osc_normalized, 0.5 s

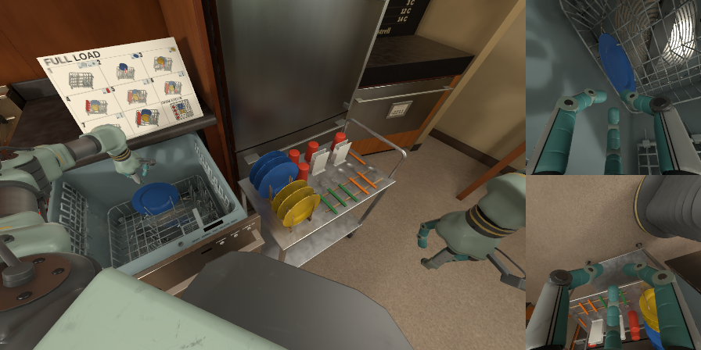R 401 -289 441, 0 0 -100, 0 100 0, 34, tips 0 -25 146, 22 12 146, -21 12 147. L 435 691 302, 13 16 -98, -63 -75 -20, 24, tips 0 20 147, 17 -10 146, -17 -10 147. Base. Head 20 48. Camera 99 28 919, 63 23 -74, 34 -94 0

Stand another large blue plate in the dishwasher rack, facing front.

[0.000, 0.000, 0.000, 0.000, 0.000, 0.000, 0.52, 0.000, 0.000, 0.000, 0.000, 0.000, 0.000, 0.000, 0.000, 0.000, 0.092, -0.308, 0.563, 0.000, 0.000, 0.000, 0.50, 0.000, 0.038, 0.000, 0.035, -0.018, 0.003, -0.029, -0.016, 0.005, 0.000, 0.000, 0.000, 0.000, 0.000]
